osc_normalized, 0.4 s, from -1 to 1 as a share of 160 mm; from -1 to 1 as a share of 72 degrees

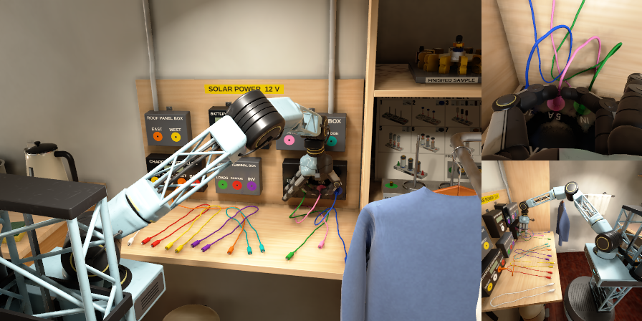R 804 -406 100, 21 -3 -98, -18 98 -6, 3, tips 0 -19 159, 30 119 162, 0 8 159, -30 117 164. Base. Camera -756 -719 836, 87 34 -35, 35 -94 -5

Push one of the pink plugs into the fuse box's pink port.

[-0.113, -0.014, 0.105, 0.000, 0.000, 0.000, 0.73, 0.000, -0.016, -0.001, 0.000, 0.009, -0.009, 0.000, 0.007, 0.000, 0.000, 0.011, -0.002, 0.001, 0.000, 0.001]
